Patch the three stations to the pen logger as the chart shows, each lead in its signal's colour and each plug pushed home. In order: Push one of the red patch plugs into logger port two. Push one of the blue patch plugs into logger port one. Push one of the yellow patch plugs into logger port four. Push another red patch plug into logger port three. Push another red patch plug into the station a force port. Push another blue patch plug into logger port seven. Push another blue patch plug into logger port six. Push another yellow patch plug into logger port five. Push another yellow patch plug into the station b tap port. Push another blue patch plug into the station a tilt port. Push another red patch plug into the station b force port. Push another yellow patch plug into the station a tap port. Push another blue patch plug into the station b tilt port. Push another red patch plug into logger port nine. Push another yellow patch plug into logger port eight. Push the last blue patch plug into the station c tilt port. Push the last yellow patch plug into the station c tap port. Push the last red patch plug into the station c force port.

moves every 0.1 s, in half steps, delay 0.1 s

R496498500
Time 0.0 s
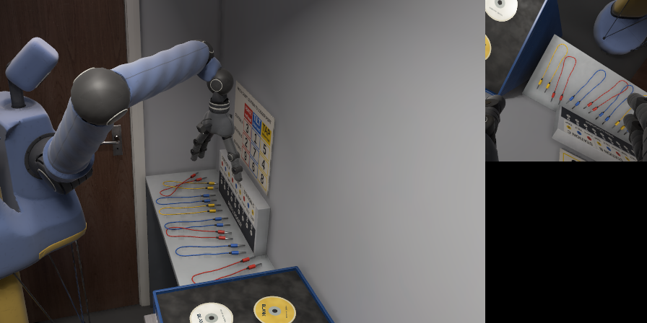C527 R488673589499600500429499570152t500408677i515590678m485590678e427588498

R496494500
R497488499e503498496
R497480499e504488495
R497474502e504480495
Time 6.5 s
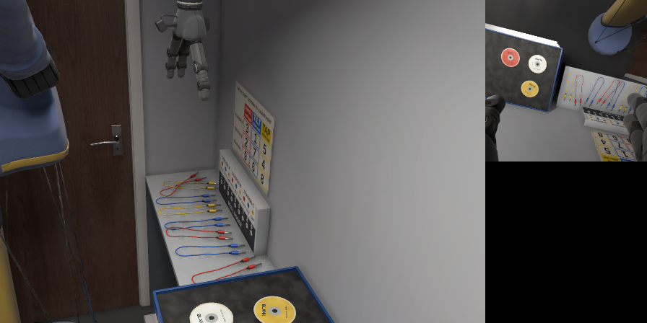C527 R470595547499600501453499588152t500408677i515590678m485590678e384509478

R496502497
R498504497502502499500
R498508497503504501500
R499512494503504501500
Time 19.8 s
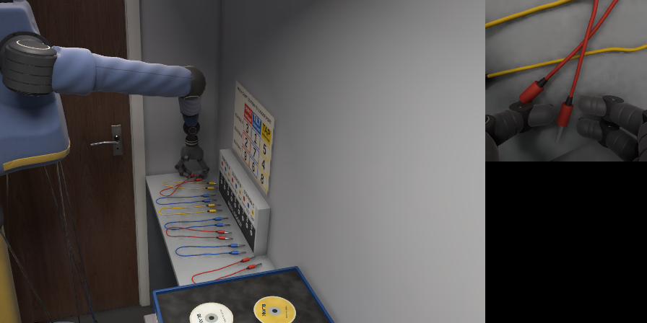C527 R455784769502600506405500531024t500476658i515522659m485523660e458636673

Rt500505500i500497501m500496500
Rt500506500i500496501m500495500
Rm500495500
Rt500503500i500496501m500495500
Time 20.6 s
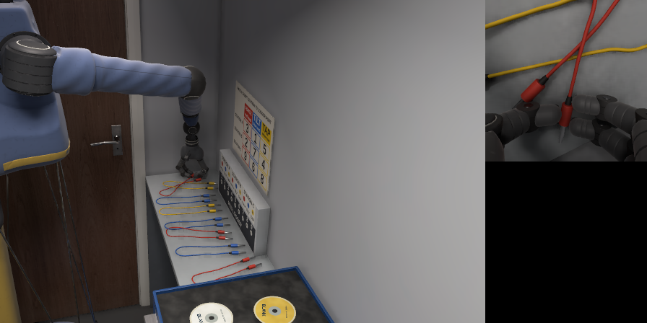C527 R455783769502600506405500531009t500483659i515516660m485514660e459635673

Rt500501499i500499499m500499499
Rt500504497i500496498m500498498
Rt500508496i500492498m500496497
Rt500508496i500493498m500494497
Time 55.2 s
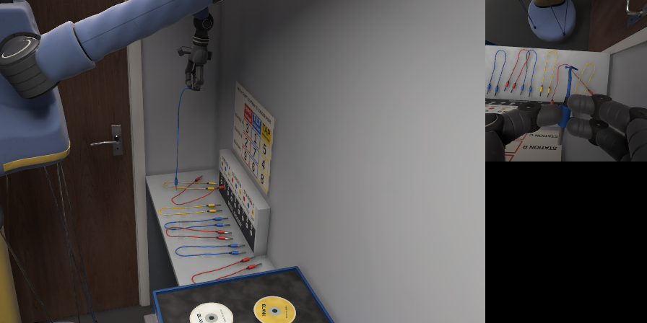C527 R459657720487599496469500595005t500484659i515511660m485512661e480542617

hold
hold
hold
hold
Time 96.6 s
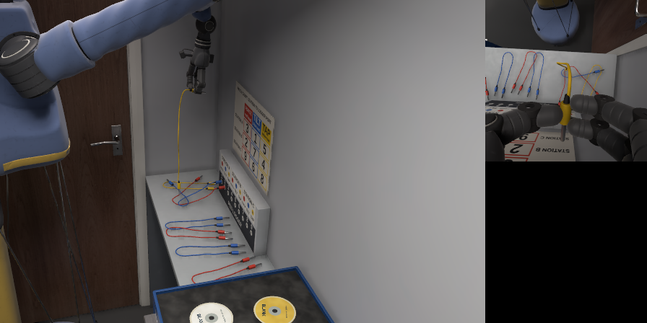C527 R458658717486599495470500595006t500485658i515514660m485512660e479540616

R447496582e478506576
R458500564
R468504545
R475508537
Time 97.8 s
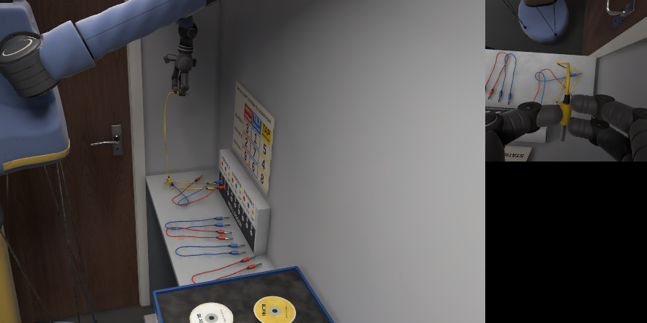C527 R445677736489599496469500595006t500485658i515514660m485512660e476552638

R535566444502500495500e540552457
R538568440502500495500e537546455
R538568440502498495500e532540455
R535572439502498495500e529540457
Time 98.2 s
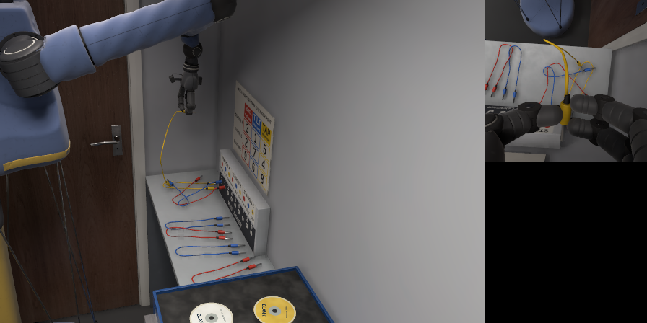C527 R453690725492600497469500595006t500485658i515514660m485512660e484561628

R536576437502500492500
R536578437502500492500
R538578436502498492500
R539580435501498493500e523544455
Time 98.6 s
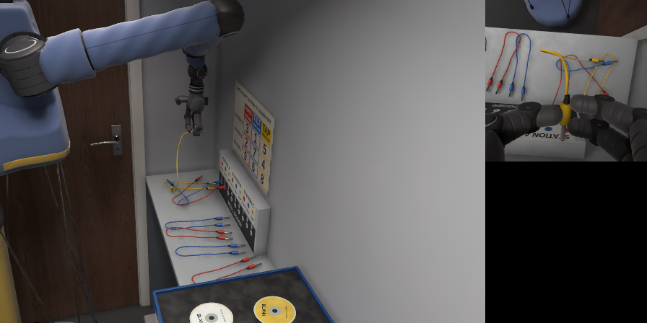C527 R464710710497600499467500595006t500485658i515514660m485512660e490571618

R539580435503498494500e518540458
R536580437502498492500e519544455
R537582438502500492500e522562449
R536584446503500494500e520574450
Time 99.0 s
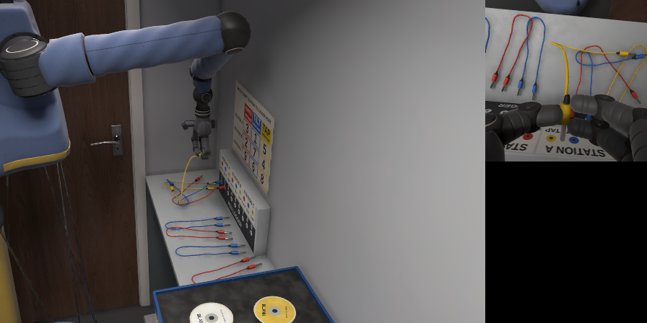C527 R472726697502600500466500594006t500485658i515514660m485512660e494581608

R532588455502500495500e519594451
R527592467502498495500e514606460
R524592478
R523592483500500496500
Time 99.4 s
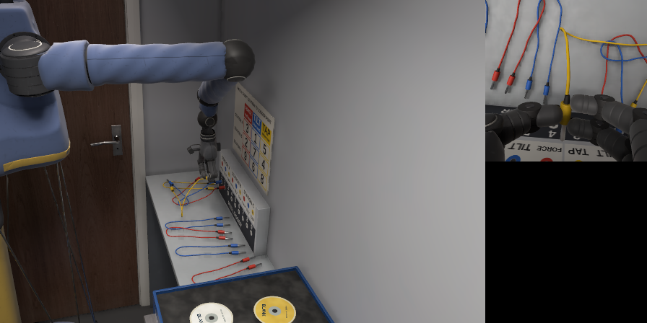C527 R480749688504600502466500594006t500485658i515514660m485512660e497601600

R522586490e499594482
R519570497e498582480
R516552500e497550495
R512524505e497522504
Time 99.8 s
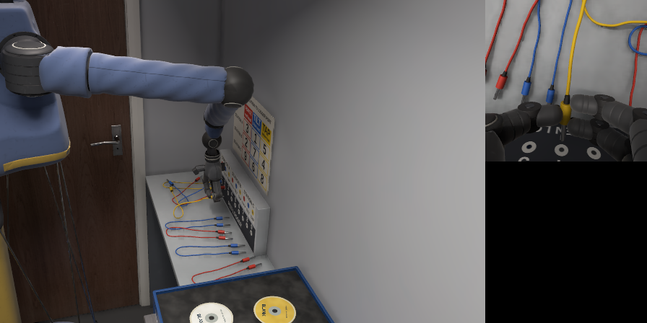C527 R485764687506600501466501594006t500485658i515514660m485512660e497616598

R504506503e499512498
hold
R499496503502500499500
hold
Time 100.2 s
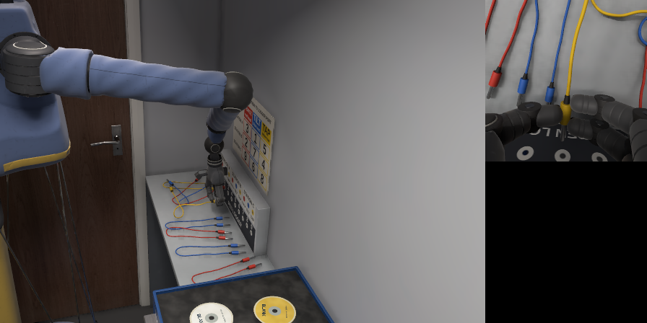C527 R486767687506600502466500594006t500485658i515514660m485512660e497617598

hold
R507496505501500497500
R519494510502498495500
R520494512
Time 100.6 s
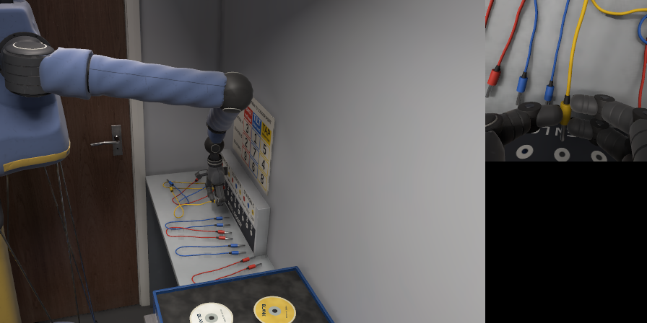C527 R488767688507600503466500594006t500485658i515514660m485512660e497617598

R516494509
R515496506
R516496505
R515496506
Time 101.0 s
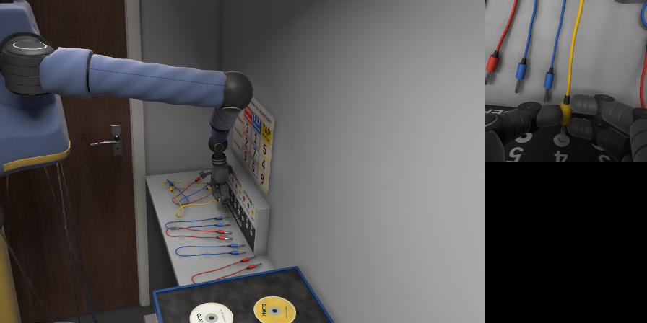C527 R493766689508600503465500594006t500485658i515514660m485512660e497617599

R515496506
R509498504
hold
hold
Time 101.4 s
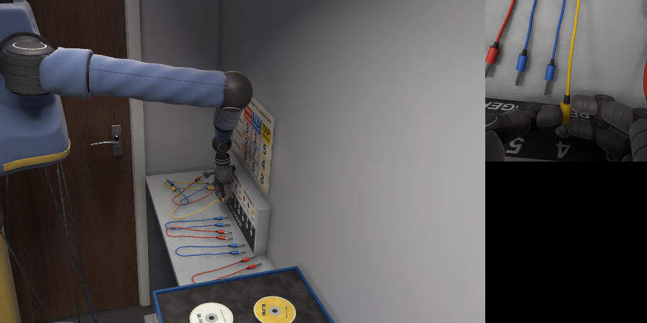C527 R495766690508600503465500594006t500485658i515514660m485512660e496617599

R499496503
Rt500506497i500495498m500494497
Rt500502499i500498499m500498499
Rt500499500i500501500m500501500
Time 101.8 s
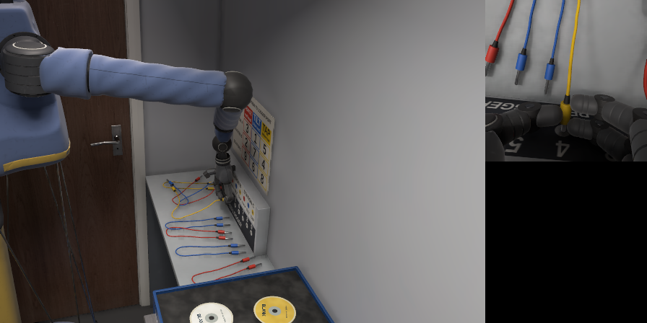C527 R495766690508600503465500594006t500484658i515514660m485512660e496617599

Rt500498500i500502500m500502500
Rt500497500i500503500m500504500
Rt500496500i500504500m500504500
Rm500504500
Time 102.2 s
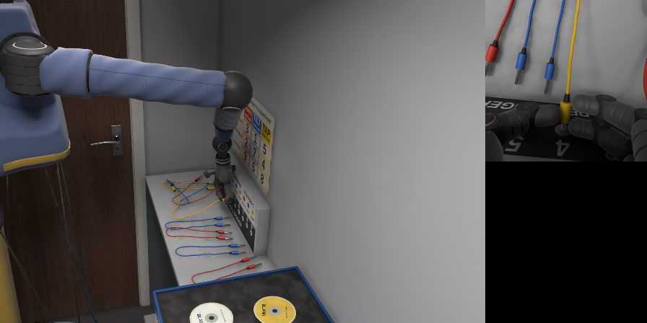C527 R496766691508600503465500594013t500481658i515517660m485516660e496617599

Rm500504500
hold
Ri500501500
R495498498
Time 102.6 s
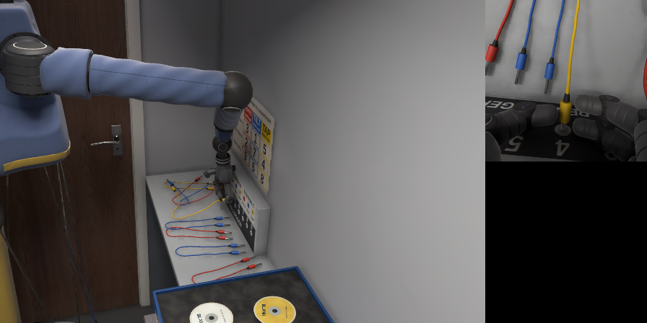C527 R496766691508600503465500594018t500479658i515519660m485520661e496617599

R485500497500504500500e499502503
R474500494498506501500
R468500492498506501500
R471500493499504503500
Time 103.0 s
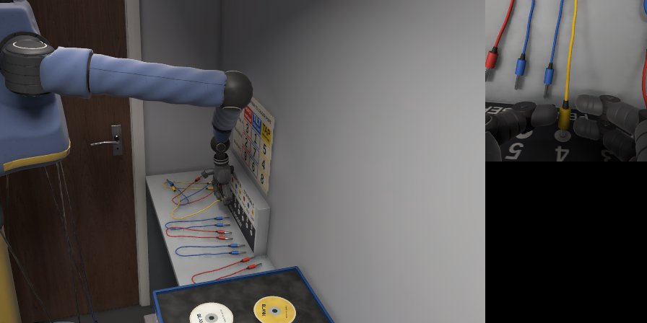C527 R491767689508600502468500595019t500479658i515519660m485520661e496617599

hold
R493498499
Rt500505500i500496500m500495499
Ri500495500
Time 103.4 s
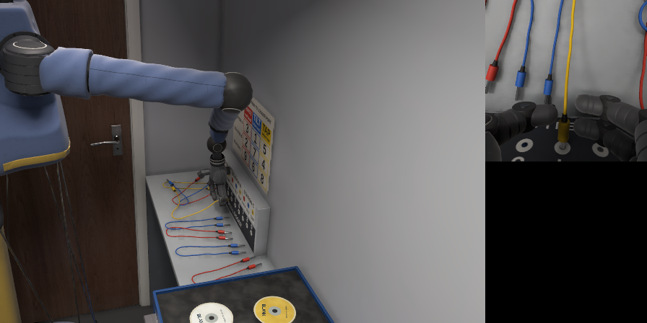C527 R489767689507600502469500595018t500479658i515519660m485520661e496617599

Rt500505500i500495500m500495500
Rt500503500i500495500m500495500
Rt500503500i500495500m500495500
Rt500503500i500495500m500495500
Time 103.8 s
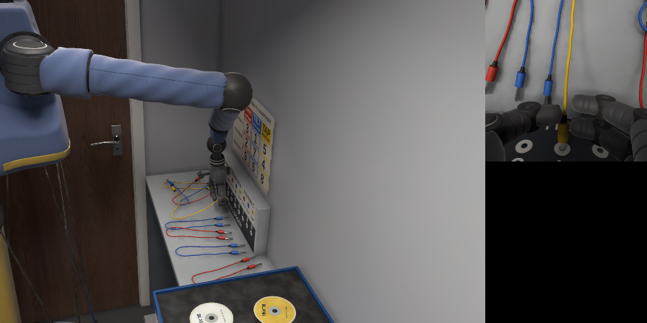C527 R489767689507600502469500595006t500485659i515512660m485513660e496617599

Rt500499500i500495500m500500499
Ri500495500
R498498501i500495500
Ri500495500
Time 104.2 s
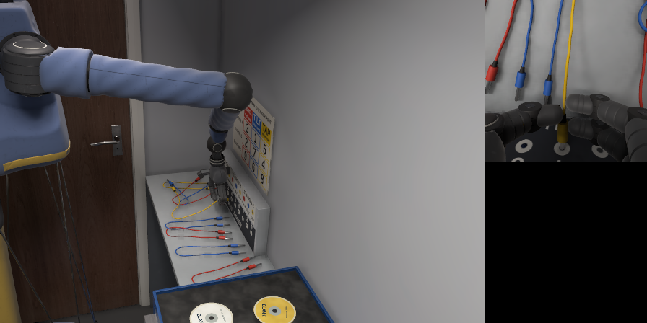C527 R489767689507600502469500595004t500484659i515507660m485513660e496617599

Rt500502499i500499499m500499500
R504496503t500504498i500499498m500497499
R509496504
R512496505
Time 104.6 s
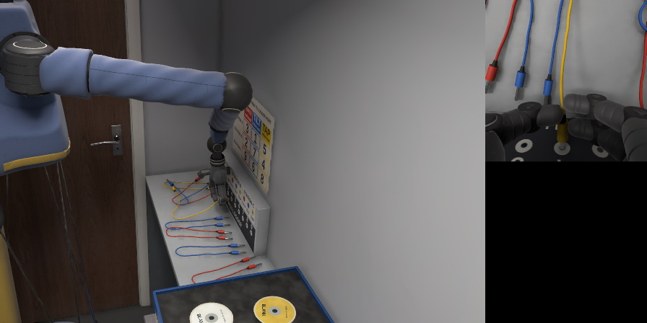C527 R490767689507600502469500595001t500486658i515506660m485513660e496617599

R512496505
R516498507
R520498507
R523496508
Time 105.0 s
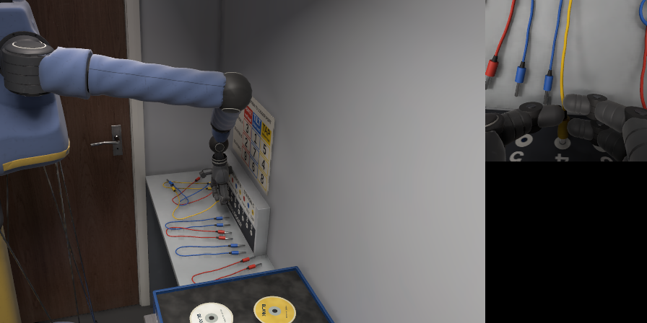C527 R492766689506600502469500595000t500486657i515506659m485512659e496618599

R524498510
R516498507
hold
R504496503e500496504
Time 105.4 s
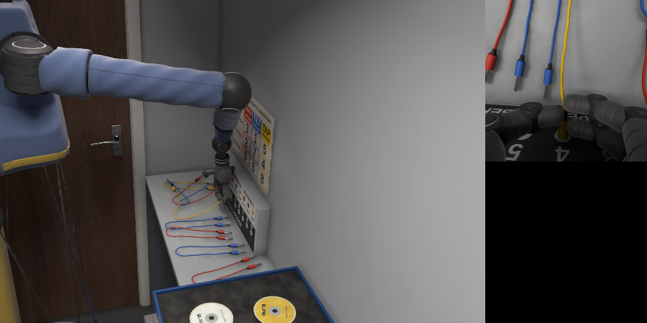C527 R494767690506600502469500595000t500486657i515506659m485512659e496618600

R498498501
R495498498
R492498498t500502500
R490498499t500499500i500503500m500501500
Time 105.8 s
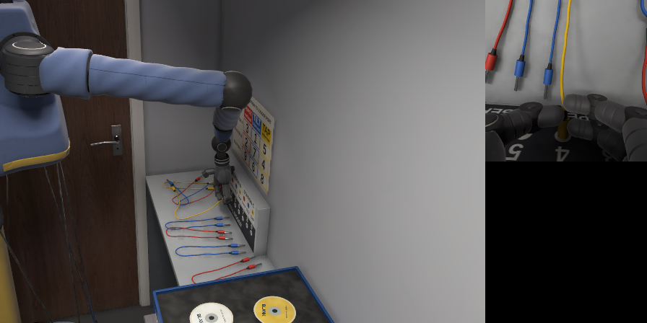C527 R494767690507600502469500595000t500486657i515506659m485512659e496617600

Rt500495501i500510501m500505501
Rt500492502i500513501m500508501
Rt500493501i500512501
Ri500507500
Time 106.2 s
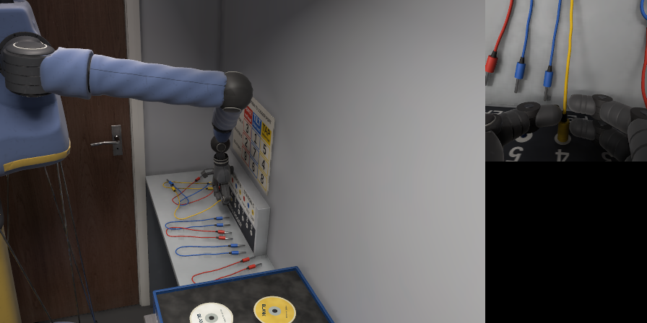C527 R493767690507600502469500595016t500480659i515518660m485519660e496617600

hold
hold
hold
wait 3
R492478498
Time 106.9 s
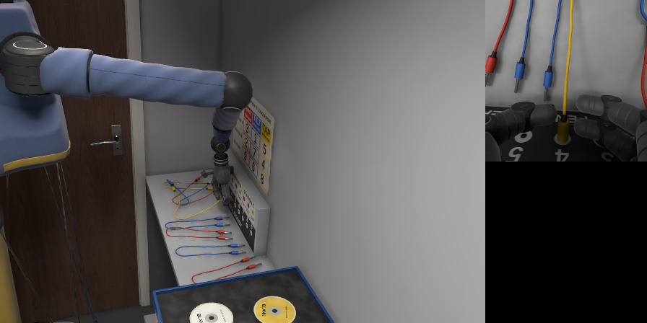C527 R493767690507600502469500595020t500478659i515521660m485520660e496617600

R487462493
R494458476498502501500
R501466452497504504500e506476458
R506484428500512504500e506486433
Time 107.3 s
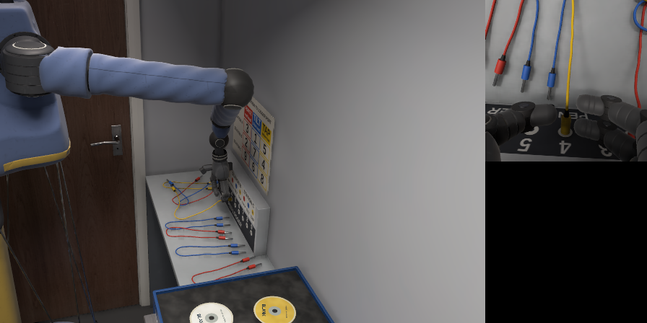C527 R492760686506600501470501595020t500478659i515521660m485521660e498611593

R508502407499522503500
R504520395500530500500
R500530397499532498500e496526411
R500530404499528498500e494520419
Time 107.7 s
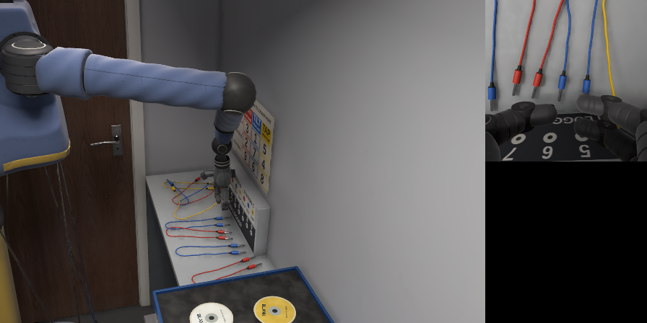C527 R494762665505600501488500599020t500478659i515521660m485521660e498614573

R497522417499522498500e493514429
R498512435499514498500e493506442
R498504455500506500500
R499500478
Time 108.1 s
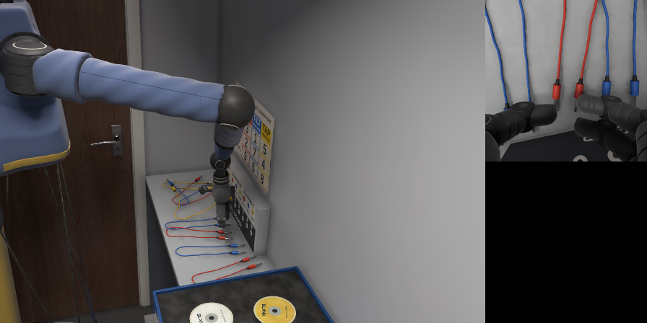C527 R494766648506600500502500600020t500478659i515521660m485521660e496615560

hold
hold
hold
R496522497499504498500
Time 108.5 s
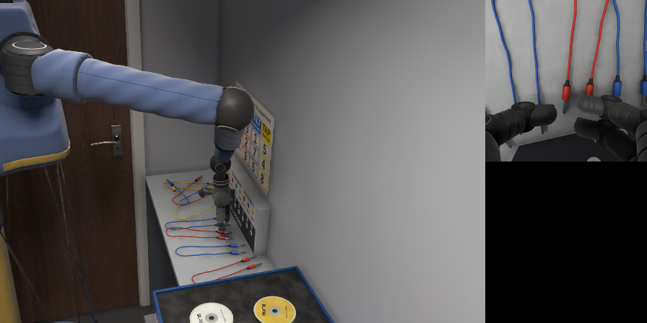C527 R494767646506600500502500600020t500478659i515521660m485521660e496615559

R497546495499506498500
R497558495500504500500e497540511
R498554497500504500500e497536511
R496542497e497530506
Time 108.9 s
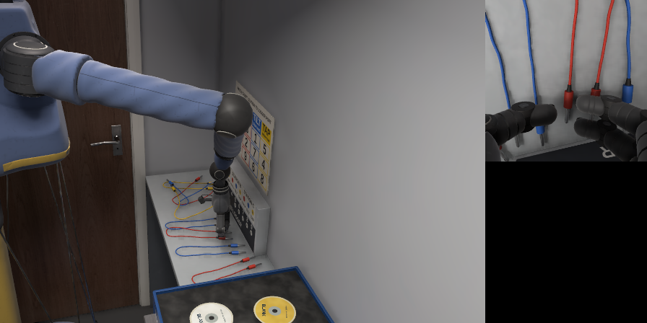C527 R494777646506600499505501600020t500478659i515521660m485521660e496623562

R496526497e497522502
R496512497502506499500e497514499
R496506493500512500500
R497506490499514498500
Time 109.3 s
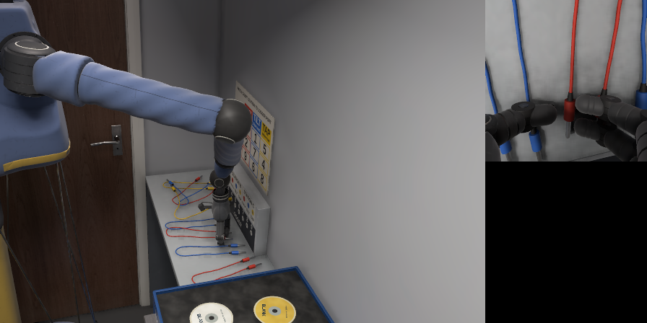C527 R494782645506600500509500600020t500478659i515520659m485521660e495625562

R498506492497516499500i500501502
R497510490497516499500
R496514489497514499500i500500502
hold
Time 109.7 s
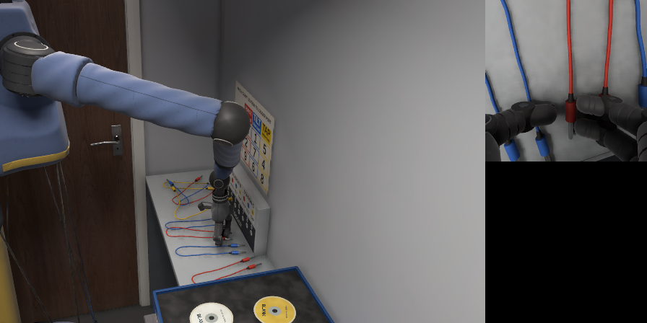C527 R494782644506600501521498598021t500478659i515521659m485521660e494627559

R498514492t500504500i500497502m500495500
R500514496493502499500t500505500i500497501
Ri500497501m500495500
Rt500504500i500497501m500494499
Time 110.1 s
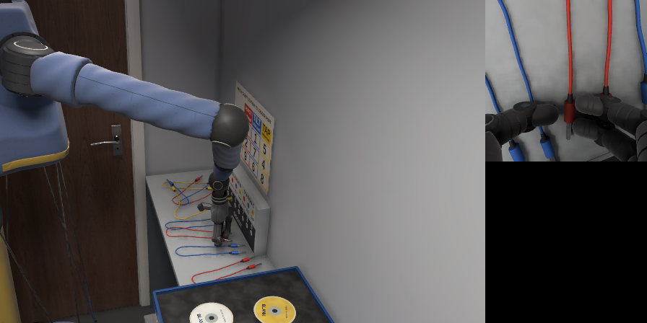C527 R494782643506600501522497597012t500482659i515516658m485516660e494627558

R498512497t500503500i500498502m500495500
Rt500503500m500495500
Rt500499500i500499503m500500499
Rt500501499i500502502m500498499
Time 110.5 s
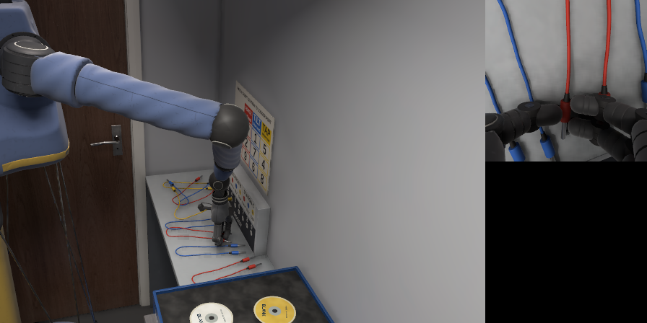C527 R494782643506600501523497597007t500484659i515513658m485513661e494627558

Rt500504497i500500501m500496497
Rt500508495i500499499m500493496
Ri500498499
R497506499t500509495i500497499m500492496
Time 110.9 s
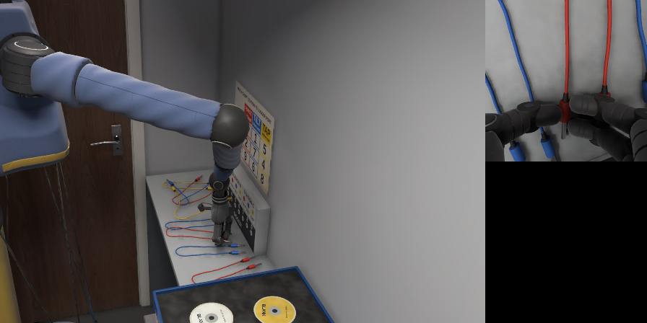C527 R494782643506600501523498597007t500484659i515513657m485513660e494627558

R497500499
hold
hold
hold
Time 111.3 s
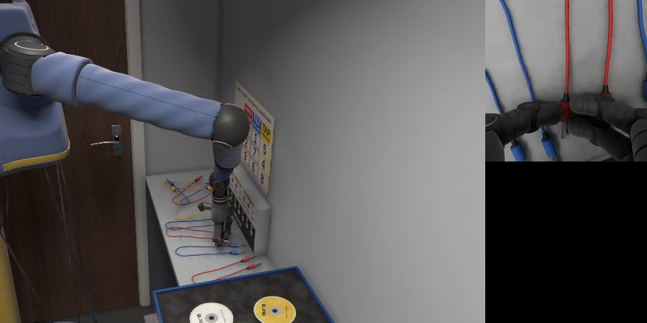C527 R494782643506600500523499597007t500484659i515513658m485513660e494627558

hold
R500494500497510499500
R506490499497520499500
R511492499497524499500
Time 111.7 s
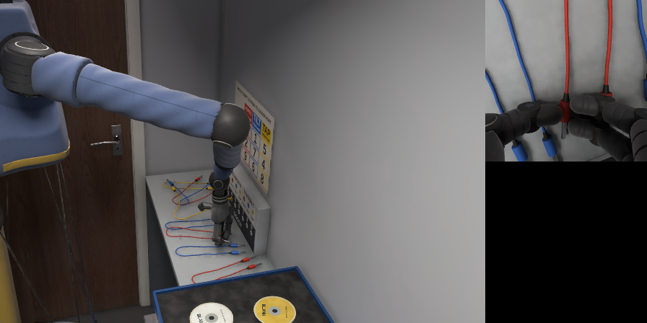C527 R494782643506600499528499596007t500484659i515514658m485513660e494627558

R510498497497524499500e500504504
R508500498499522498500e499506503
R507500501500520500500e498508501
R504500500500512500500
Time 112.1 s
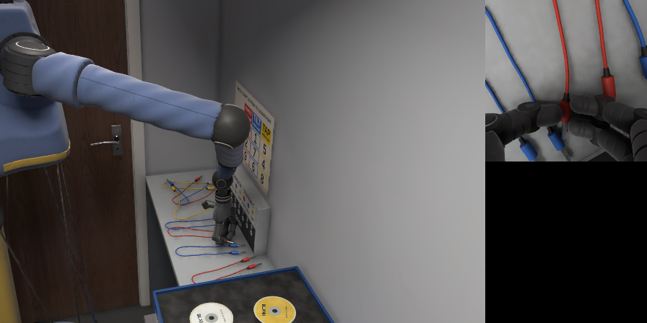C527 R497782642506600497546500589007t500484659i515514658m485513660e494628559

hold
hold
hold
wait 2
R496496500
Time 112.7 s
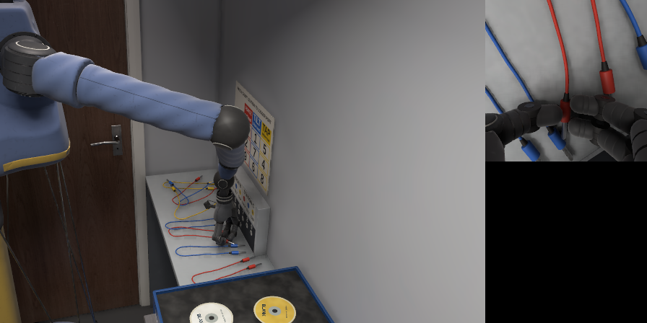C527 R498782642506600497547500588007t500484659i515514658m485513660e494628559

hold
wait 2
Rt500504498i500498499m500496498
Rt500499500i500499500m500499500
Rt500498500i500502500m500502500
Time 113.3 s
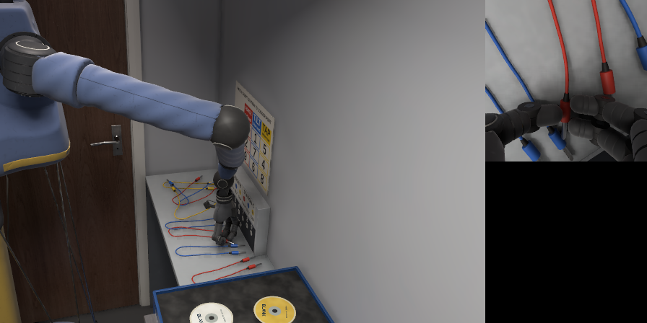C527 R497782642506600497547500588007t500484659i515513658m485513661e494628559

Rt500497500i500503500m500503500
Rt500496500i500505500m500506500
Rt500495500i500505501m500506500
hold
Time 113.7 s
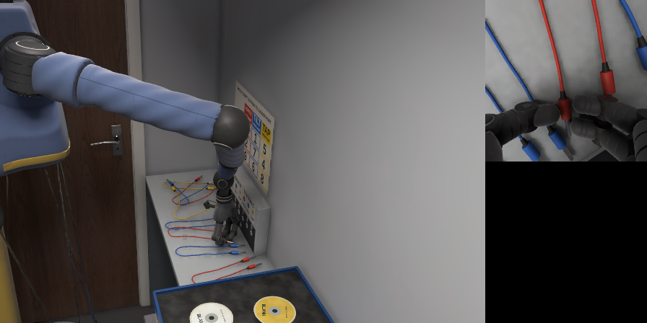C527 R497782642506600497547500588016t500480659i515518658m485518660e494628559

Rt500498500
Ri500501501
Ri500501501
hold
R497494502
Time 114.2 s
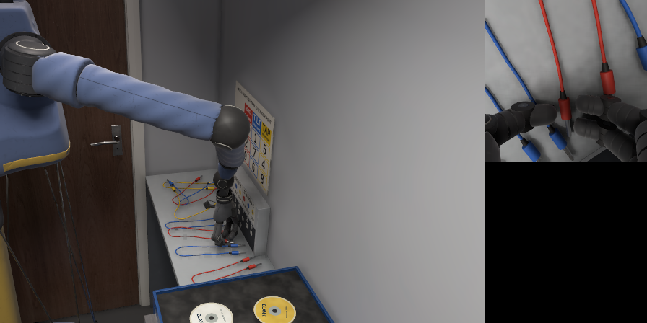C527 R497782642506600497547500588020t500478659i515520660m485520661e494628559

hold
R497494502500502500500
R497502502
R498512501
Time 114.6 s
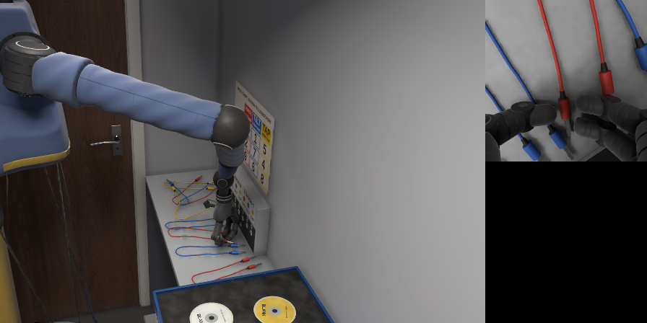C527 R497782642505600497548500588020t500478659i515520660m485520661e494628559

R497514499
hold
Ri500501501
Rt500505500i500497501m500495499
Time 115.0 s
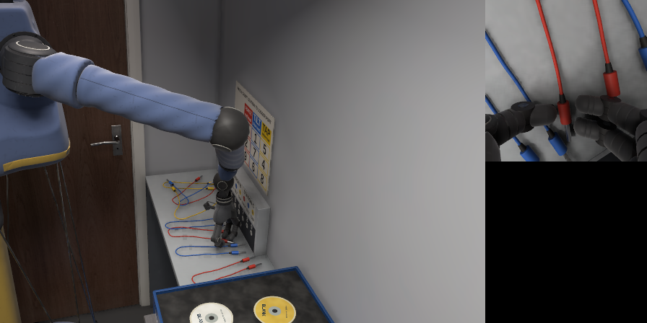C527 R497784642505600497548500588020t500478659i515520659m485520661e494630559

R498500501i500496501
Rt500505500m500495500
R497494499t500504500i500496501m500495500
R497490499t500499500i500496501m500501500
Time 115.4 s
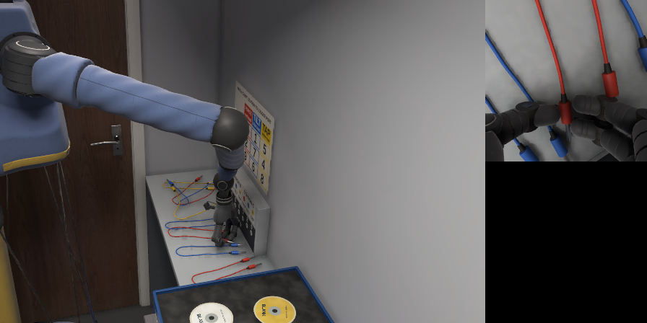C527 R497783642505600497548500588010t500483659i515516660m485515660e494629559

R498490501i500495501m500501500
Ri500495500
Ri500495500
Rt500499500i500494500
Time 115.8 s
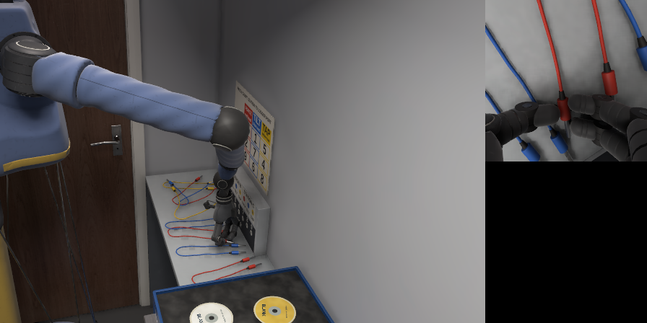C527 R497783642505600497548500588009t500481659i515509661m485516660e494629559

Ri500495500
Rt500504499i500499499m500498499
R497492499500510500500t500508497i500498497m500495498
R497486499500518500500t500511495i500495496m500493497
